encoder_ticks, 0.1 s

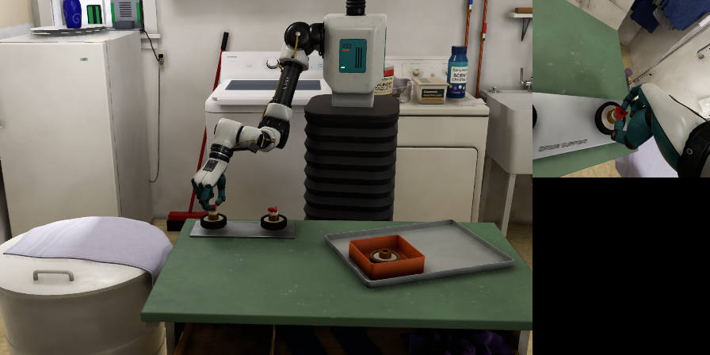R joints 23 12 83 -1 -71 20, 564 -349 884, 0 0 -100, 93 -37 0, 11, tips 18 29 106, 18 64 108, 6 44 63, -10 43 56, -22 41 51. Torso joints 407. Base. Camera 2097 118 1494, -93 -19 -31, -20 98 -1
2314,2181,2991,2032,1239,2281,11,18,29,106,18,64,108,6,44,63,-10,43,56,-22,41,51,407,0,0,2048

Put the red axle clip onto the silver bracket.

2311,2181,2991,2032,1244,2282,0,18,34,104,20,56,104,6,44,63,-11,43,56,-21,41,52,407,0,0,2048
